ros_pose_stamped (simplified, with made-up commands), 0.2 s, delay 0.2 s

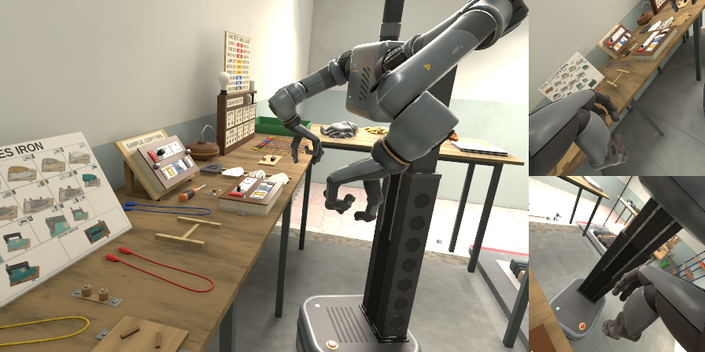R 298 8 156, 0 0 -100, -100 -4 0, 46, tips 17 15 124, 26 78 125, 6 78 125, -13 41 67. L 349 607 201, 0 -1 -100, -77 64 0, 11, tips 17 -27 108, 26 -66 109, 6 -44 75, -13 -40 67. Base. Camera 582 1189 463, -11 -95 -30, -99 10 6
right_pose: {position: {x: 0.2978, y: 0.0080, z: 0.1563}, orientation: {x: -0.720, y: 0.694, z: 0.002, w: 0.001}}
right_gripper: {position: 0.0462}
right_thumb: {thumb_x: 0.0170, thumb_y: 0.0152, thumb_z: 0.1236}
right_index: {index_x: 0.0264, index_y: 0.0779, index_z: 0.1248}
right_middle: {middle_x: 0.0056, middle_y: 0.0780, middle_z: 0.1249}
right_ring: {ring_x: -0.0131, ring_y: 0.0407, ring_z: 0.0668}
left_pose: {position: {x: 0.3493, y: 0.6072, z: 0.2007}, orientation: {x: 0.423, y: -0.906, z: 0.003, w: 0.001}}
left_gripper: {position: 0.0108}
left_thumb: {thumb_x: 0.0173, thumb_y: -0.0274, thumb_z: 0.1075}
left_index: {index_x: 0.0257, index_y: -0.0655, index_z: 0.1087}
left_middle: {middle_x: 0.0056, middle_y: -0.0439, middle_z: 0.0747}
left_ring: {ring_x: -0.0131, ring_y: -0.0402, ring_z: 0.0666}
base: {forward: 0.0000, left: 0.0000, turn_left: 0.000}

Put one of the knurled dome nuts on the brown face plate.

right_pose: {position: {x: 0.3795, y: -0.0903, z: 0.1522}, orientation: {x: -0.697, y: 0.717, z: 0.000, w: 0.002}}
right_gripper: {position: 0.0460}
right_thumb: {thumb_x: 0.0174, thumb_y: 0.0158, thumb_z: 0.1237}
right_index: {index_x: 0.0260, index_y: 0.0780, index_z: 0.1247}
right_ring: {ring_x: -0.0133, ring_y: 0.0406, ring_z: 0.0661}
left_pose: {position: {x: 0.3484, y: 0.6076, z: 0.2010}, orientation: {x: 0.423, y: -0.906, z: 0.003, w: 0.000}}
left_thumb: {thumb_x: 0.0172, thumb_y: -0.0274, thumb_z: 0.1075}
left_index: {index_x: 0.0256, index_y: -0.0656, index_z: 0.1087}
left_middle: {middle_x: 0.0056, middle_y: -0.0439, middle_z: 0.0748}
left_ring: {ring_x: -0.0131, ring_y: -0.0402, ring_z: 0.0667}
